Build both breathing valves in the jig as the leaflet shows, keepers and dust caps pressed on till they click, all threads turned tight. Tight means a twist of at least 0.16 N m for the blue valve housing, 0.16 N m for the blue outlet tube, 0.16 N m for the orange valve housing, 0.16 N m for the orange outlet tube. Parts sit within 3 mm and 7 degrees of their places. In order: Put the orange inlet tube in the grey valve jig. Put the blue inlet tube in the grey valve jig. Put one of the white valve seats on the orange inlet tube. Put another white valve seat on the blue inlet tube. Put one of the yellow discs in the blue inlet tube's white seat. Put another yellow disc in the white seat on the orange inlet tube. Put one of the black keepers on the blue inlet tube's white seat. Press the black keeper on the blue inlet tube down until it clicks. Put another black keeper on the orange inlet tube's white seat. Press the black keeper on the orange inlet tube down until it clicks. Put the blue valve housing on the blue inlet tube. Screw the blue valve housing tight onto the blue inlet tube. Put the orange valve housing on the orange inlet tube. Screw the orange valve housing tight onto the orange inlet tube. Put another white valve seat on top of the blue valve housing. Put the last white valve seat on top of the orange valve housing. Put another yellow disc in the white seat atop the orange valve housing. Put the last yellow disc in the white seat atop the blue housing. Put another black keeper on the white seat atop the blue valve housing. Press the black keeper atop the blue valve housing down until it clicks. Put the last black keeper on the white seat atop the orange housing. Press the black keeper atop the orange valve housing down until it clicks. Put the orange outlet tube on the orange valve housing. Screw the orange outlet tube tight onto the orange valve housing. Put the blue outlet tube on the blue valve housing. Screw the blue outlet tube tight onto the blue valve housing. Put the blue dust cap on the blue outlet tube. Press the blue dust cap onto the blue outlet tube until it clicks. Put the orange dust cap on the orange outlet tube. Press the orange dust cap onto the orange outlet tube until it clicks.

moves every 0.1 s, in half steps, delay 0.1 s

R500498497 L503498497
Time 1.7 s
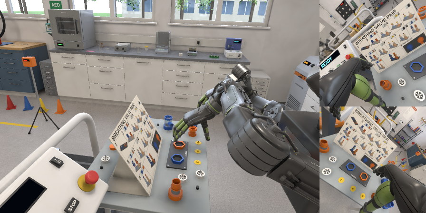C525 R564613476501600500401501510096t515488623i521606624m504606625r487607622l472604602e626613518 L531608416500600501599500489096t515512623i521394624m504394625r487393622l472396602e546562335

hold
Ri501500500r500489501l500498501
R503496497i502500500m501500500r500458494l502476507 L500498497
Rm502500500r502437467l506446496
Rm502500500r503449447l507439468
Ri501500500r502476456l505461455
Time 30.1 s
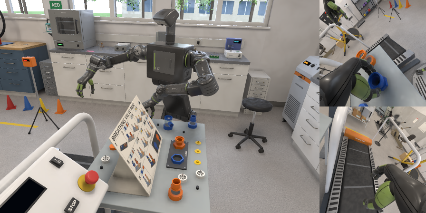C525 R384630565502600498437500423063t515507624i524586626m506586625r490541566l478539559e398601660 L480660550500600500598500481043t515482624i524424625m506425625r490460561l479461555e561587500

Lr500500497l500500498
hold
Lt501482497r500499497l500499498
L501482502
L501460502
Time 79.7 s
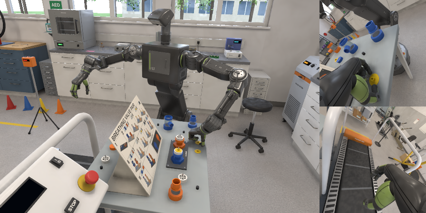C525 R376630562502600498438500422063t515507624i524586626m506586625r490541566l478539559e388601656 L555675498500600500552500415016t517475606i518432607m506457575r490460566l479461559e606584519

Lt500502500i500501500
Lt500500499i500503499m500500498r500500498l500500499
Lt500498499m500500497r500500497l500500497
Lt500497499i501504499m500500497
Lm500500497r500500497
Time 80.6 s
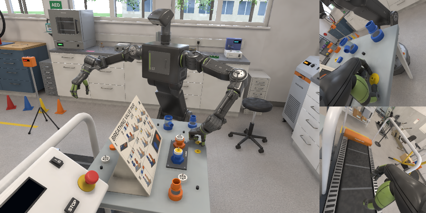C525 R376630562502600498438500422063t515507624i524586626m506586625r490541566l478539559e388601656 L555675497500600500552500415016t517475606i518432608m506456569r490460561l479460555e606584519

L498452501
L498426501r499499500
L494410499500496500500
L477410491500486500500
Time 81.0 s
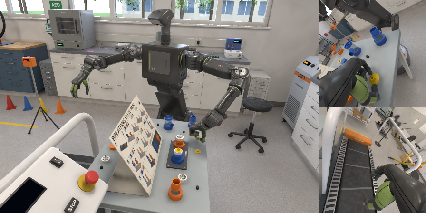C525 R376630562502600498438500422063t515507624i524586626m506586625r490541566l478539559e388601656 L555660497500600500553500415016t517475606i517432608m506456567r490459560l479460554e611579523

L455422480500476500500
L433448469502464499500
L418472463500454500500
L412484461500450500500e472496472
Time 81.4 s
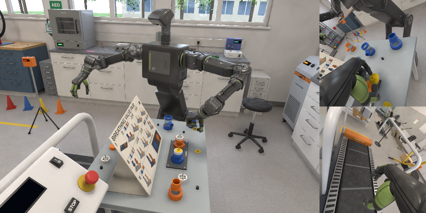C525 R376630562502600498438500422063t515507624i524586626m506586625r490541566l478539559e388601656 L544648492500600500570500428016t517475606i517432608m506456567r490459560l479460554e608578520

L416490463498452501500e469492471
L435504471498464501500
L459518482498476501500i501504499
L481516492500488500500
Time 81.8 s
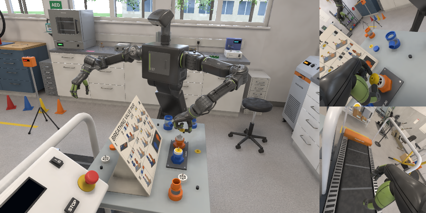C525 R376630562502600498438499422063t515507624i524586626m506586625r490541566l478539559e388601656 L527648485500600500588500453016t517475606i517432608m506456567r490459560l479460554e602578515

L497506500500496500500r500499499
Li500503499r500499500
L503498503498500501500
Lm500500501
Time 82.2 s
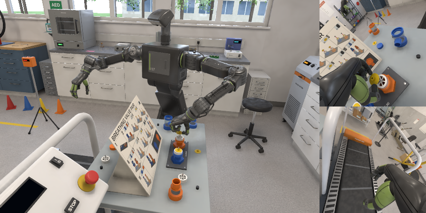C525 R376630562502600498438499422063t515507624i524586626m506586625r490541566l478539559e388601656 L526650484500600500590500456016t517475606i517432608m506456567r490459560l479460554e602578515

hold
L504500505501500502500
L508502509503500503500
L506504508
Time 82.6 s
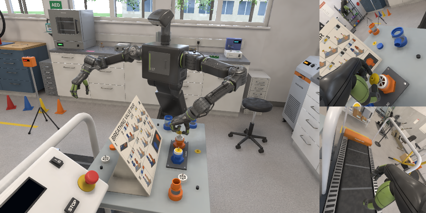C525 R376630562502600498438500422063t515507624i524586626m506586625r490541566l478539559e388601656 L526650485499600500590501456016t517475606i517432608m506457568r490458560l479460554e603578515

L504506505
L501508502
L501510502
L501514502
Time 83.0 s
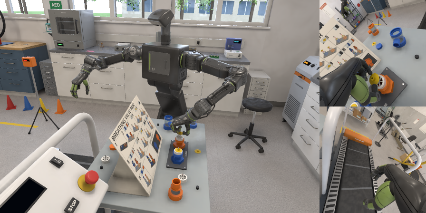C525 R376630562502600498438500422063t515507624i524586626m506586625r490541566l478539559e388601656 L527652485498600501590502456016t517475606i517432608m506456568r490458560l479460554e603579515

L501518502
L501520502
L501518502
L501510502
